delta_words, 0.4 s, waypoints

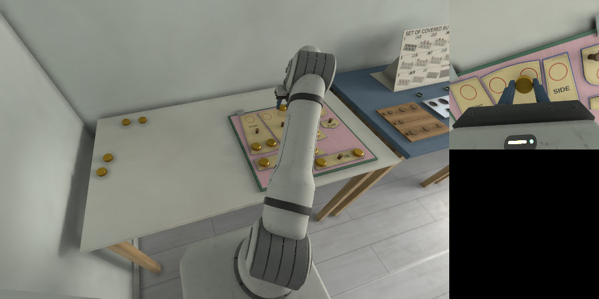R 286 656 790, -2 99 13, 100 1 7, 37. Base. Camera 718, 0 78 62, 100 0 0

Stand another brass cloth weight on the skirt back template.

R right 10 down 16 away 6 tipaway 1 cw 2 close 4 B500500500
